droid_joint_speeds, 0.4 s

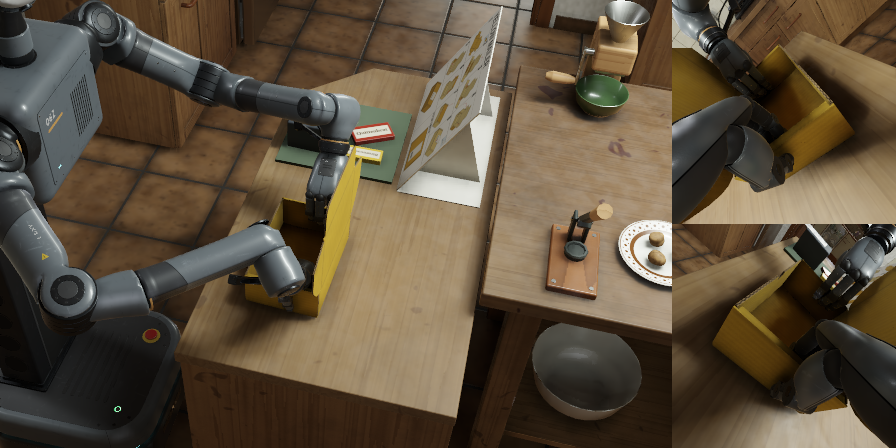R joints 53 52 -53 89 99 -64 -54, 595 -125 828, 5 -1 -100, 1 100 -1, 3, tips 17 34 123, 24 53 124, 6 54 124, -13 53 120. L joints 41 29 -23 86 75 -88 -56, 601 101 854, 6 -3 -100, 5 100 -3, 3, tips 18 -42 119, 25 -60 122, 6 -61 123, -14 -62 121. Torso joints 595. Base. Camera 861 -1195 2179, -12 69 -72, 98 21 4

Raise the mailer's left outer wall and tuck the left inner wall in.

[0.00, 0.00, 0.00, 0.00, 0.00, 0.00, 0.00, 1.00, 0.000, 0.000, 0.000, 0.000, 0.000, 0.000, 0.000, 0.000, 0.000, 0.000, 0.000, 0.000, -0.01, -0.01, -0.02, -0.04, -0.01, 0.03, -0.04, 1.00, 0.000, 0.000, 0.000, 0.000, 0.000, 0.000, 0.000, 0.000, 0.000, 0.000, 0.000, 0.000, 0.000, 0.000, 0.000, 0.000]
